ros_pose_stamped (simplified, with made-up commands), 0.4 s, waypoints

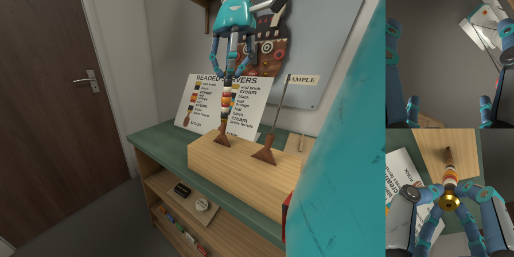R 295 -381 1090, -1 -1 -100, 85 52 -1, 22, tips 0 -18 124, 17 0 124, 0 17 124, -18 0 124. L 454 161 1274, 0 0 -100, 0 -100 0, 126, tips 0 73 123, 73 0 123, 0 -73 123, -73 0 123. Base. Head -49 26. Camera 137 -69 1104, 59 -68 -44, -75 -66 0
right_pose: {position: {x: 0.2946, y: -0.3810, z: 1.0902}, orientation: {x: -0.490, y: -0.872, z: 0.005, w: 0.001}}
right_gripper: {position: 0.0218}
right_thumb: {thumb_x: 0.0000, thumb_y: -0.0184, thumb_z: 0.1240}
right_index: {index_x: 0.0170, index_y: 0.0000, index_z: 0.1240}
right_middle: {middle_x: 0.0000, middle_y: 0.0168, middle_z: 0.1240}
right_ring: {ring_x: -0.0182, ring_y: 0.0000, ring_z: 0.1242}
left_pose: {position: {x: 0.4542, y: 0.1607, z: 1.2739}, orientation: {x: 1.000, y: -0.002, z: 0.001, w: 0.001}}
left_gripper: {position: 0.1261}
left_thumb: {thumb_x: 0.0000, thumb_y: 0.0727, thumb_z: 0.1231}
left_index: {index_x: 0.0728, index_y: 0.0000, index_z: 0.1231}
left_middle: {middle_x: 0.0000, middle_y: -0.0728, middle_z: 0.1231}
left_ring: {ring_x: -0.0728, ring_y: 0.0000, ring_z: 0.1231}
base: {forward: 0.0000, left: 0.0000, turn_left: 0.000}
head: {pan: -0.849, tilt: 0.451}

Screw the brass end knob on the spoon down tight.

right_pose: {position: {x: 0.2945, y: -0.3807, z: 1.0896}, orientation: {x: -0.794, y: -0.607, z: 0.008, w: -0.003}}
right_gripper: {position: 0.0031}
right_thumb: {thumb_x: 0.0000, thumb_y: -0.0038, thumb_z: 0.1153}
right_index: {index_x: -0.0037, index_y: 0.0000, index_z: 0.1112}
right_middle: {middle_x: 0.0000, middle_y: -0.0041, middle_z: 0.1113}
right_ring: {ring_x: 0.0025, ring_y: 0.0000, ring_z: 0.1114}
left_pose: {position: {x: 0.4544, y: 0.1606, z: 1.2738}, orientation: {x: 1.000, y: -0.002, z: 0.001, w: 0.001}}
base: {forward: 0.0001, left: 0.0000, turn_left: 0.000}
